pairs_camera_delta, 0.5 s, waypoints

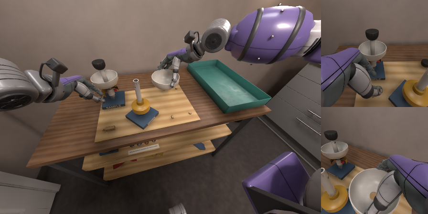R 20 -129 463, -43 74 52, -40 -67 62, 96, tips 15 -17 120, 21 112 121, 4 111 122, -13 108 121. L -222 -39 398, 46 39 80, 49 64 -59, 16, tips 15 -25 124, 15 -69 126, 7 -44 74, -10 -40 66. Base. Head -24 47. Camera 446, 0 -68 -73

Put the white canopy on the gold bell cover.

R: position x=-46 y=-46 z=-89 rotation rx=-0.1 ry=-0.1 rz=-0.1 thumb thumb_x=-2 thumb_y=+12 thumb_z=+3 index index_x=+0 index_y=-14 index_z=+4 middle middle_x=+0 middle_y=-8 middle_z=+1 ring ring_x=+0 ring_y=-3 ring_z=+1 | L: position x=+0 y=+0 z=+0 grip=+1 thumb thumb_x=+0 thumb_y=+0 thumb_z=+0 index index_x=+0 index_y=+0 index_z=+0 middle middle_x=+0 middle_y=+0 middle_z=-1 ring ring_x=+0 ring_y=+0 ring_z=+0 | base forward=+0 left=+0 turn_left=+0.0
